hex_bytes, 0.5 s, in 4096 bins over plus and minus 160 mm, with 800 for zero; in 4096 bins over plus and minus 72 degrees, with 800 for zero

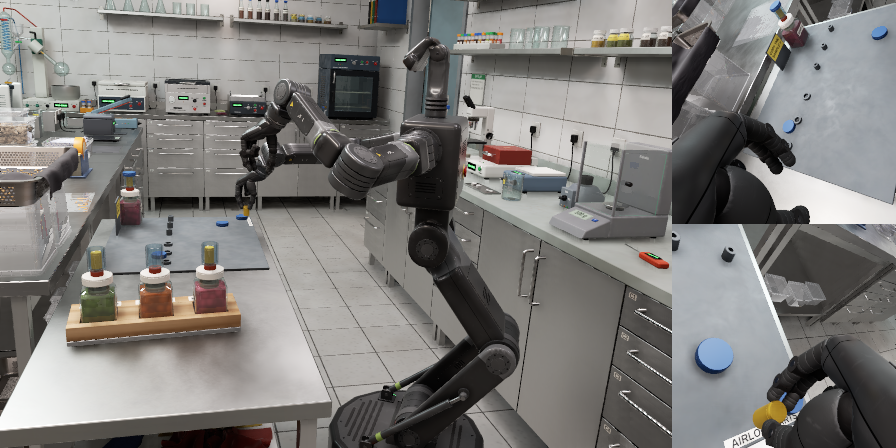R -294 511 2069, 0 100 1, -85 -1 53, 14, tips 16 30 124, 24 59 126, 6 59 125, -10 41 61, -22 40 55. L -187 283 1572, 0 100 0, 86 0 -51, 37, tips 15 -21 125, 24 -73 125, 7 -73 125, -10 -40 66, -21 -39 59. Base. Camera 585, 1 26 96, 100 -5 0

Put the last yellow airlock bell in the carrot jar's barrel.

80E7E056380480B7F2FFF8008008008008008008008008008008008008008008008008008008008008009C7800800800800800800800800800800800800800800800800800800
